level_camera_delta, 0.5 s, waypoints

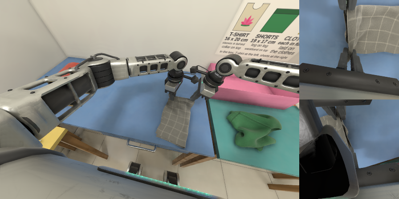R 222 397 319, -22 97 9, 35 0 94, 2. L 128 424 349, 9 99 -7, -54 -1 -84, 10. Base. Head 12 52. Camera 1277, 0 79 62, 100 0 0

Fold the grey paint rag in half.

R492487484496495490502 L476463485498475494496 B499500500
